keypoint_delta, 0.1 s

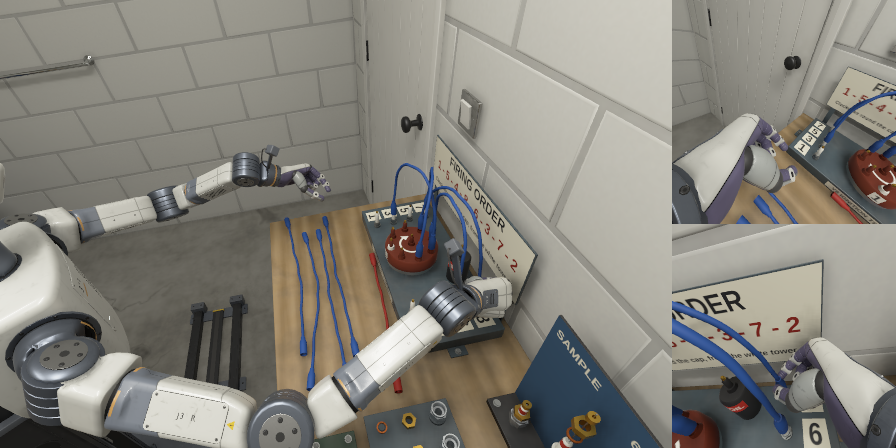R 254 643 488, 7 68 73, 100 -1 -9, 2, tips 15 34 124, 17 57 125, 6 44 72, -10 40 64, -21 39 58. L -95 598 800, 70 64 -32, -41 0 -91, 14, tips 15 -26 124, 15 -67 126, 7 -43 74, -10 -40 66, -21 -39 60. Base. Camera 1580, -7 67 74, 100 10 0

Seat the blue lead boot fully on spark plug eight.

R500503501504502497496502498t505535482i506468481m500500497r500500497l501500497 L500500500502500504499500496t500500500i500500500m500500500r500500500l501500499 B500500500
